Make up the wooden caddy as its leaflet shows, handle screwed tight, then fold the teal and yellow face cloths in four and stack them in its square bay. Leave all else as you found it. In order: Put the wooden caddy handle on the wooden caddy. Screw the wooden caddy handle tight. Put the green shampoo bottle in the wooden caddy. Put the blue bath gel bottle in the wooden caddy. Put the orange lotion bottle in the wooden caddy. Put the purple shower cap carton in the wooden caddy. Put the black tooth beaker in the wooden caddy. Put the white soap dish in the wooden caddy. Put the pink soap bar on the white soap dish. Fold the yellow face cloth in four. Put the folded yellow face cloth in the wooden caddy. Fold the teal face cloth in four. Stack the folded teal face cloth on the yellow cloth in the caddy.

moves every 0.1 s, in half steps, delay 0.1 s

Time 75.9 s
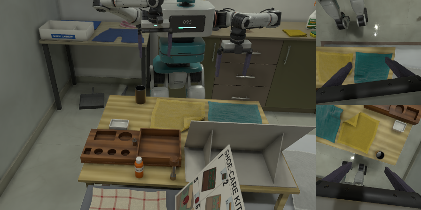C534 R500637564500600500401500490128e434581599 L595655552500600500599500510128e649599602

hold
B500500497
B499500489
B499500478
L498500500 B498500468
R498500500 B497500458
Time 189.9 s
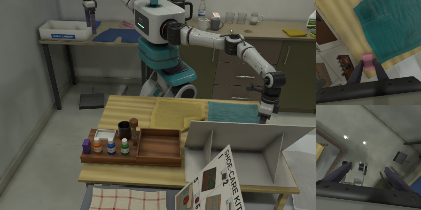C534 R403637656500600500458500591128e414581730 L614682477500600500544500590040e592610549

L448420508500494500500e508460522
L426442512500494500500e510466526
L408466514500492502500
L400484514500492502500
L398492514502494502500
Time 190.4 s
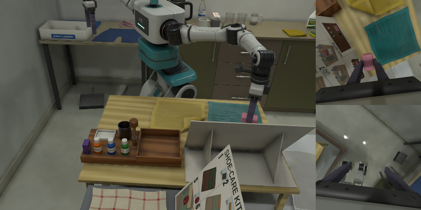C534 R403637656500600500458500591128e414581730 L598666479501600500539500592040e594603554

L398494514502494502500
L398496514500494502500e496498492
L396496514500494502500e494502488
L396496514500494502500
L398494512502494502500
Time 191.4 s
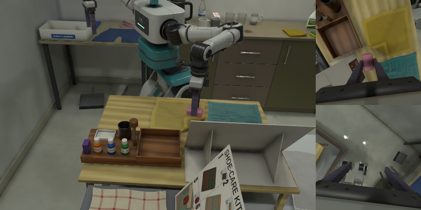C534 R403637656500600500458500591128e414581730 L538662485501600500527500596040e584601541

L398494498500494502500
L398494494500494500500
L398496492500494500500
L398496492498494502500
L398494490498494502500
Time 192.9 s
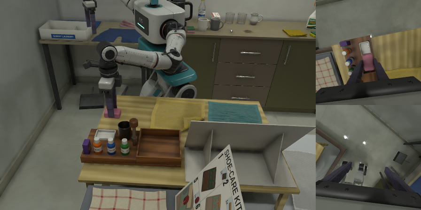C534 R403637656500600500458500591128e414581730 L454663475501600501508499600040e511619516

L474584494498494500500
L492572496
L498548498500498502500
L502524500
hold
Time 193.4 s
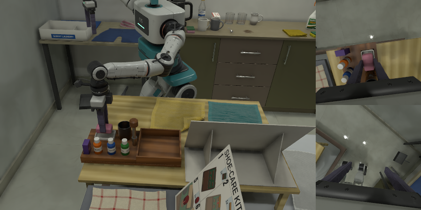C534 R403637656500600500458500591128e414581730 L448680474500600500504500600040e509625516

L500500500
hold
L500500500
L502504500500498498500
L502508500
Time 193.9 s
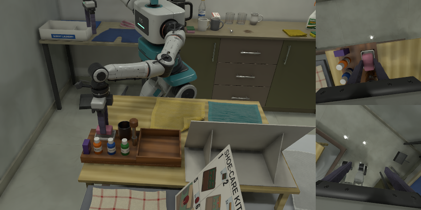C534 R403637656500600500458500591128e414581730 L448681474500600500504500600040e509625516

L500512502
L500514500
L500512500
L500512500
L500512500
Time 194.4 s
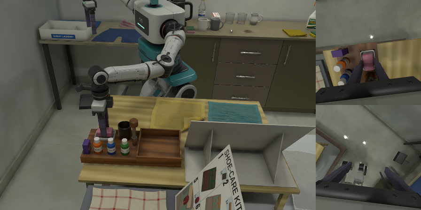C534 R403637656500600500458500591128e414581730 L449684474501600500503500600040e509627516

L500512500
hold
hold
hold
R500508500498506504460 L500500500500500500510
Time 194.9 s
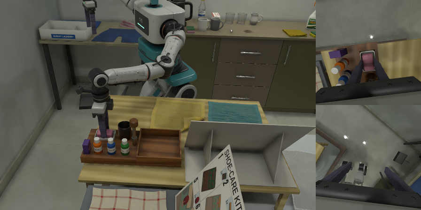C534 R403637656500600500458500591128e414581730 L449686474501600500503500600040e510627516

R500516500498514510460 L500496500
R500524500498520514460 L500478500
R498530500496526518500 L498458504500500500497
R498534502494528520460 L490450528500500502500
R500534502494528520460 L478454556500500506500
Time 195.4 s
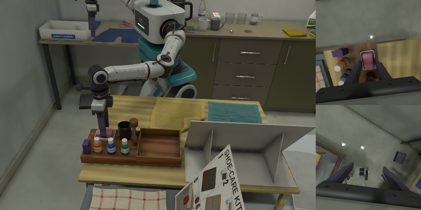C534 R403642656490599499472498596103e415581732 L448682474501600500503500600050e509626516

R500534502496530520460 L470468576500502506500
R498534502496530520465e504488494 L466480590502502506500
R498534502496528520500 L462484594502502508500
R500530502496526518500 L462484596502502510500
R500522502496520514500 L460486596502502508500
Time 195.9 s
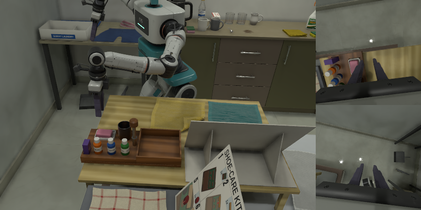C534 R403652657470595500500500600036e416579731 L440673495494600500505501600037e513626516

R500514502496514510500 L460484596502502508500
R500508502 L460484596502502508500
R502502500500502500500 L460484596502502508500
L462486596502502508500
R500500500 L462484596502502510500
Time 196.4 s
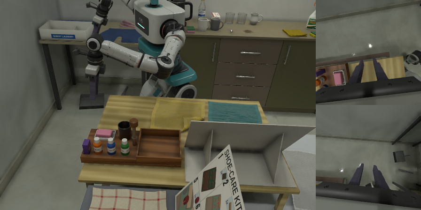C534 R403655657462593502512503599036e415578729 L427668525486599500507501600037e506628517

L460484594502502510500
L460484594500502508500
L462484596500502508500e450494520
L462484596502502508500e452484520
L462484594502502508500e452484522
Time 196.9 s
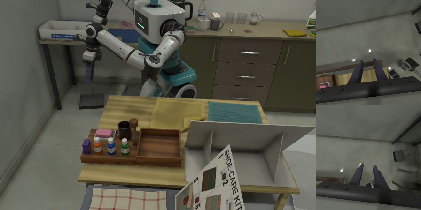C534 R403655657463593502512503599036e415578729 L416663552477597500508502600037e493627522

L462484594500502508500
L462482594500502510500
L462484596502502510500
L462484594502502508500
L462484594500502508500
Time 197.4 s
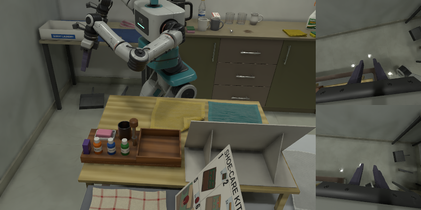C534 R403655657463593502511503599036e415578729 L407659576470595501509502600037e480625530

L462484590500502510500
L466484584502502508500
L474488564502502506500
L482492544500502506500
L490496522
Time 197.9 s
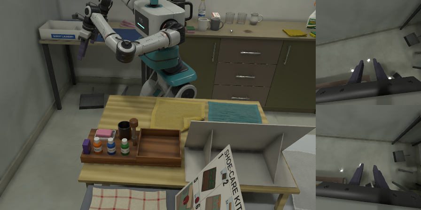C534 R403655657463593502511503599036e415578729 L397655599464593502511502599037e466622544

hold
hold
hold
B500500501
B500500506
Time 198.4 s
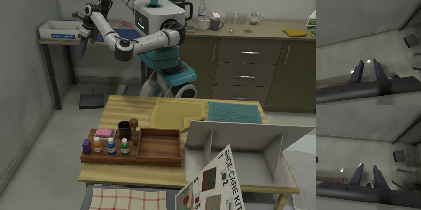C534 R403655657463593502511503599036e415578729 L396655601462593502511503599037e465621546

B500500513
B500500520
B500500526
L502500498 B500500533
R500500498 B500500539
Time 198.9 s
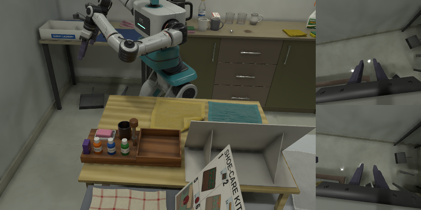C534 R403655649463593499504503600036e409579720 L400655593462593499504503600037e474621542

B500500545
B500500550
B500500555
B500500560
B500500564
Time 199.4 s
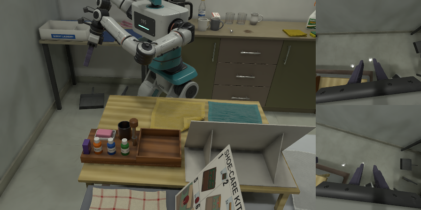C534 R405655628464593492485503599036e397578697 L413655572463593492485503599037e497621536

B500500568
R500500498 B500500572
L502500498500498500500 B500500575
B500500578
L500500500 B500500579
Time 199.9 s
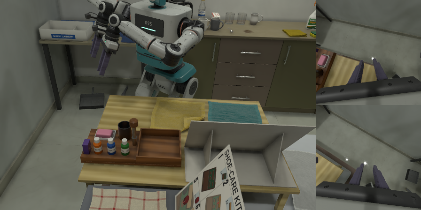C534 R416655599467593482458503591036e389578663 L439655548467593482458502591037e530621536

B500500581
B500500582
B500500582
B500500581
B500500581
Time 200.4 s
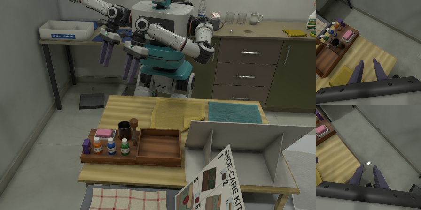C534 R437655571474593473432503573036e392578623 L475655530474592472431502573037e565621547

B500500580
B500500578
B500500575
B500500572
B500500569
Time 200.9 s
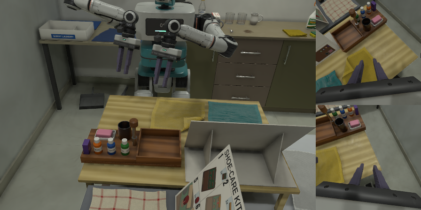C534 R465655552484593466413503549036e406578588 L514655524483592466413502549037e594621568

B500500565
B500500560
B500500555
B500500551
R498500500 B500500545
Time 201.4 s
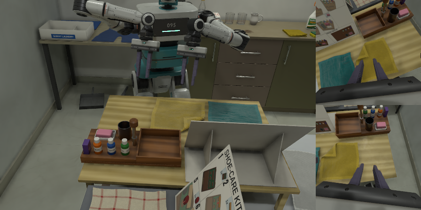C534 R490655543492593463404503527036e423578565 L544655528492592463404502527037e611621588

L498500500 B500500539
B500500533
B500500527
B500500521
R498500502 B500500514
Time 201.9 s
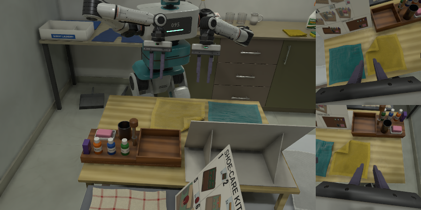C534 R503655541497593463401503515036e432578556 L559655532497592462401502514037e617621599

L498500498500502500500 B500500507
hold
hold
hold
hold
R500522510508500500500 L500516506506500500500
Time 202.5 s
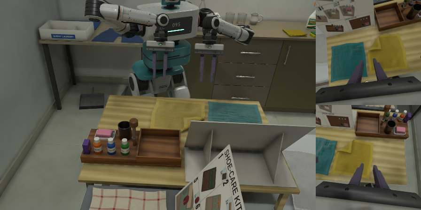C534 R506655541498593463401503512036e434579554 L562655533497593462401502512037e618621602

R502550520516500500500 L502536514512500500500
R504576528524500498500 L502556524518500498500
R504592538530498498500 L504570530522500498500
R504598540534498498500e504550474 L502578534526498498500
R504592538532500498500e504546478 L504582536528498498500
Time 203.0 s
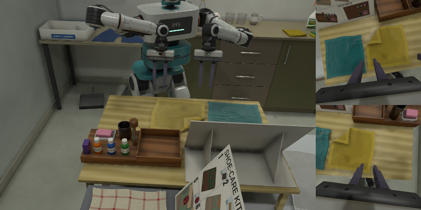C534 R507674549498598483401501512036e436589548 L562669539498597477401501513037e617628602

R502572530524500498500e504538484 L502578534526500498500
R502548520516500498500e502528490 L502568532524500498500e494508498
R502524512508500498500 L502550524518500498500e498496498
L502532514512500500500
L500516508
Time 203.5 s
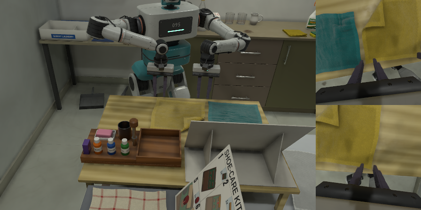C534 R507688555500600500401500512036e437596545 L563687547500600498401500512037e615631601

hold
hold
hold
R500510504502500500500 L502512502
R498522508 L502524504
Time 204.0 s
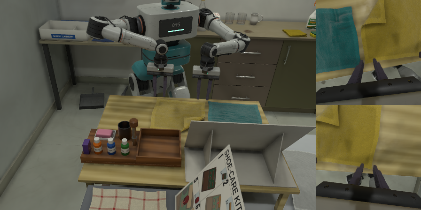C534 R507688555500600500401500512036e437596545 L563688548500600500401500512037e615632601

R498530506 L502530504
R500532506 L502530502
R500526504 L502526500500500498500
R500520502 L502522500
R500516500 L500516500
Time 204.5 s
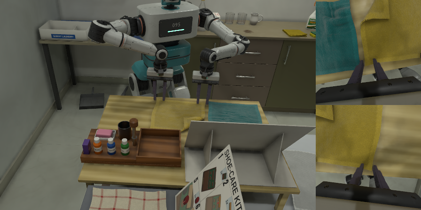C534 R507696556500600500401500512036e439600543 L563696549501600500401501512037e615636602

R500512500500500500491 L500512500500500500490
R504508500 L496506500
R506506498500502500490 L494506500500500500490
R506506498500500500490 L492506502
R504506498502500502490 L496504502502500500490
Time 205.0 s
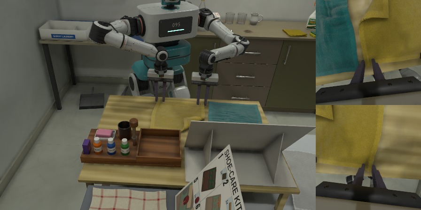C534 R508697556501600500401501513021e440600543 L562697549500600500401500512026e615636602

R504506500502500502490 L494506502502500500490
R504506500500500502492 L496506500500500498492
R504506500500500502495 L494506500500500498492
R504506500 L496504500
L496504500500500500495
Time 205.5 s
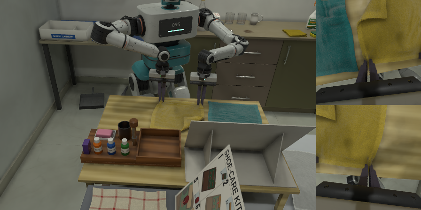C534 R510697556500600500401500513005e442600542 L560697549500600500401500512008e614636602

L498506500
hold
R500506500502500500490
hold
hold
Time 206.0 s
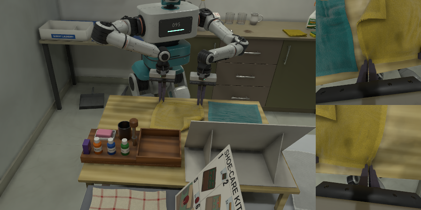C534 R510697556500600500401500513004e442600542 L560697549500600500401500512004e614636602

R500482502 L500482502
R498458504e494472510 L498456504
R498432506 L498430506
R498416508 L498416510e506440492
R496408512 L496408516e510416494
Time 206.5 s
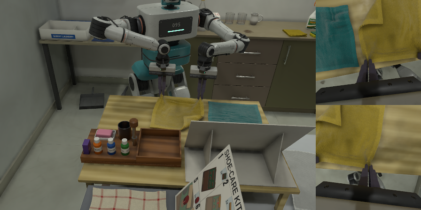C534 R510683557501600501401500513004e439593545 L560683550500600500401500512004e615628600

R494408516500498502500 L496408520e508414496
R494408522 L494406526502498500500e504414504
R492406526500498500500 L492406530502496500500e506412510
R490404528500496500500 L492404534500496500500e502412514
R490406530502496502500 L492404536e500412520
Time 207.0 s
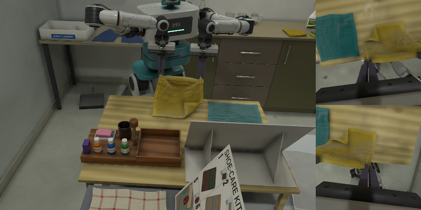C534 R508657563501600500401501510004e433582553 L558657558500600499400500510004e617603602

R492406530502496502500 L492406538502496500500e496410526
R492406530 L490406538e492418526
R492412528500496500500 L490410536502496500500e488424528
R492424524 L492424530e488436528
R494468508502496502500 L494468510500498500500e492468514
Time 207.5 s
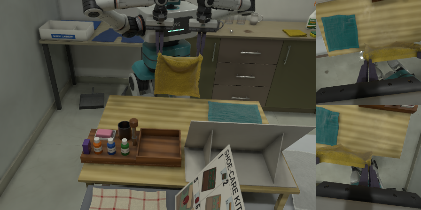C534 R506634571501600500400501507004e431575558 L556634567500600500400500507004e616585609

R496514488 L496514488500498500500
R498544464 L498542466
R498552450 L498552452
R496556442 L496556442
R496556434 L496558434
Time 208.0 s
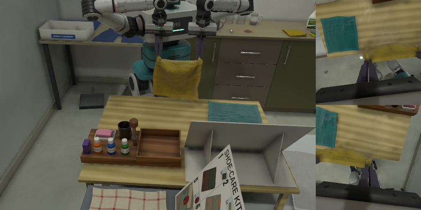C534 R504642561500600501400500506004e430580555 L555642558500600501400500506004e612586605

R496556432e492530488 L496556430
R496556432e494526490 L498554432
R496552432 L496552432
R496548434 L496550432
R496546434 L496546434
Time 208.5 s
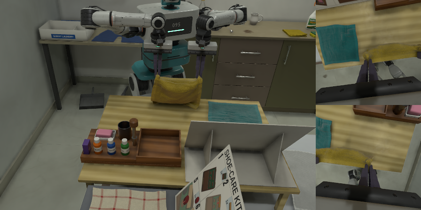C534 R504655544500600502400500506004e429587552 L554655541500600501400500506004e604594598

R496544434 L496542434
R494538434 L496538432494500500500
R496532434 L498534432490500500500
R498526436e514508490 L498526434484498502500
R496522438498500500500e514502492 L496520436480498502500
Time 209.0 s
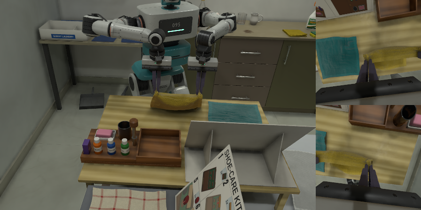C534 R502667524500600502400500506004e432594548 L553667521499600495400500506004e589603590

R498516444e512506492 L498516444480500502500
R498512456 L496512456482500502500
R498504476 L498504474
R500500494 L500500492
L500500500498500500500
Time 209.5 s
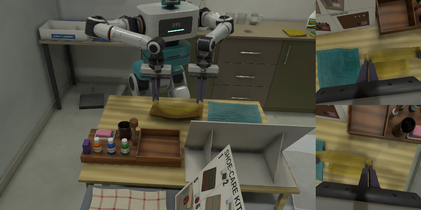C534 R502670514500600501400500506004e434596546 L552670511498599483400499506004e587605590

hold
hold
hold
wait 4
R500480506 L500478506506500500500
R500456512 L500454512512500500500
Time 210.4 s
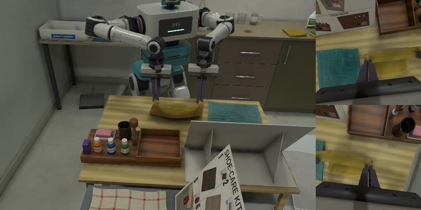C534 R502670515500600501400500506004e434596546 L552670511498598483400499506004e588605590

R500434520 L502434520516500498500
R502424526 L502426526518500496500
R502424540 L502424540516498498500
R502430554e492466518 L502430552514498498500
R504442562 L506442562
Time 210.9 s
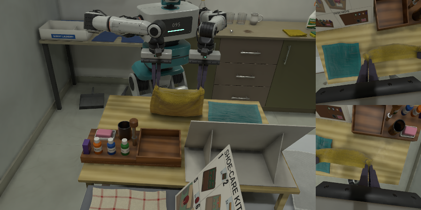C534 R502652521500600500400500506004e433590549 L552652518499600497400499506004e578598590

R504454566 L504454570
R506462574 L506462578502500500500
R506464586500498500500 L506464588
R504466592e494472520 L506466594e572484534
R504466592e498468520 L506466594e562480538
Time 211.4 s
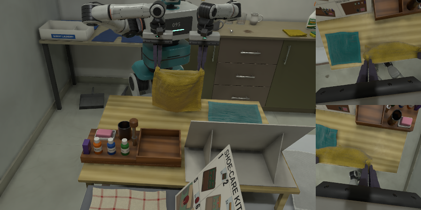C534 R504638544500600499400500505004e429581555 L554638541500600499400500506004e602587599

R506466590e504470518 L506466592e552462546
R506466592e508468518 L504466594e546460548
R506476582e510472516 L504476584502498500500
R504492564e508480510 L504492566
R502512534 L500512534
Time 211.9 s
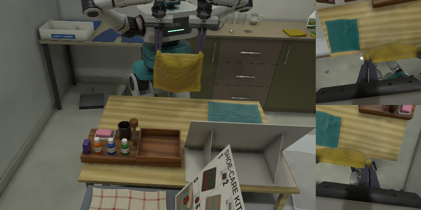C534 R505630568500600499400500505004e431573560 L555630565500600499400500505004e614579611

R500530500502498500500 L498530500
R500544470 L498546472
R498550450 L498552450
R496552440 L496554440
R496554436e492530486 L496554436
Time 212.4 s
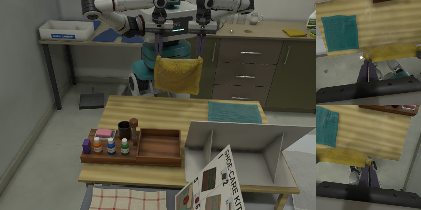C534 R505639565500600500400500505004e430578557 L555639562500600501400500505004e613584607

R496554434e494526488 L496554434
R496552434e496528488 L496552434
R496550434 L496550434
R496546434 L496548436
R496544436 L496546436
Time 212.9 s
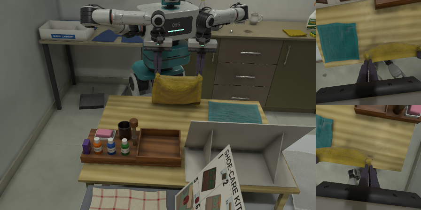C534 R504655545500600501400500505004e429588552 L554655542500600501400500505004e602595597

R496542436 L496542436
R496538436 L496538436496498500500
R496532436e510510490 L496532436492500502500
R496526438 L496526436486500502500
R496520438 L496522436480498502500
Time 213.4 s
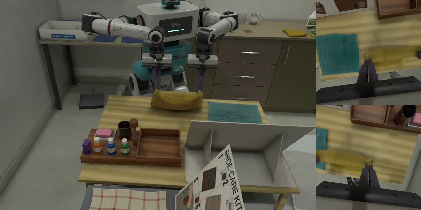C534 R502666527500600501400500505004e431593549 L553666524499600498400499505004e590602591

R496518444 L496518442480500502500
R498512452 L498512452482500502500
R498506470 L498506470488500502500
R500502488 L498502488
hold
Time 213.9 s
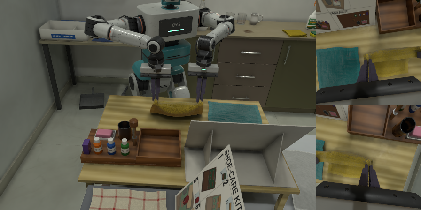C534 R502669514500600500400500505004e434595546 L552669512498599484400498506004e589605590

hold
hold
hold
R502506520 L502506518
R506514538 L506514536504500500500
R508518550 L508518548506500500500
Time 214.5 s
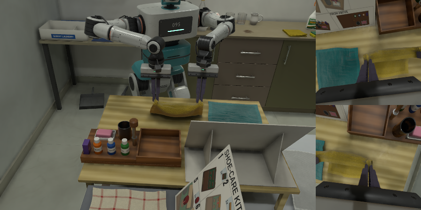C534 R502670516500600500400500505004e434596547 L552670513498599483400498506004e591605590

R506524554 L508524554508500498500
R506528554e496500502 L508528554508500498500
R506532550502502500500 L508532550508500500500
R506534544 L506536544508500500500e524518506
R504538540 L504538538508500498500e518524504
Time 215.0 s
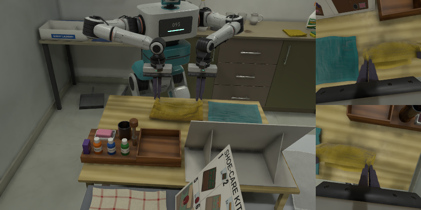C534 R504678532500600500400500506004e432597547 L554678529498599490400499506004e603607594

R504540534 L502540534508500498500e512522502
R504540530 L502542530508500500500e510520502
R502542526 L504542526508500500500e506520500
R502542522 L502542522506500498500e500518498
R500538520 L500538518506500498500
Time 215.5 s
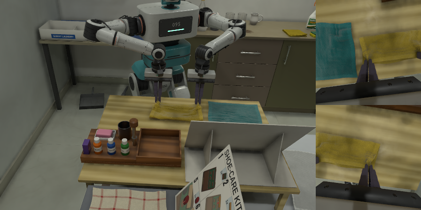C534 R505689540500600500400500506004e433600545 L555689537499600497400499506004e605612594

R500530516500500500524 L500532514504500500524
R502518508 L502518508
hold
hold
hold
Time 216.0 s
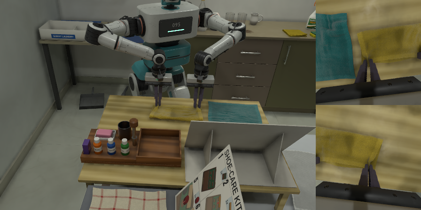C534 R505695543500600500400500506019e434602545 L555695540500600499400500506029e606615595

hold
hold
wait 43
R500496500500500500536 L500498502500500500508
R504478496 L506480502
R516462490 L518462500
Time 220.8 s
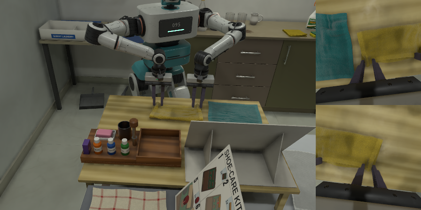C534 R505693543500600500400500506028e434602545 L556693540500600499400500506036e607613595

R546470472 L550466502
R574486456e578484478 L584480504
R586496450e592494476 L604488504
R584498450e582502482 L606490506502502500500
R564500462e566508488 L604492506
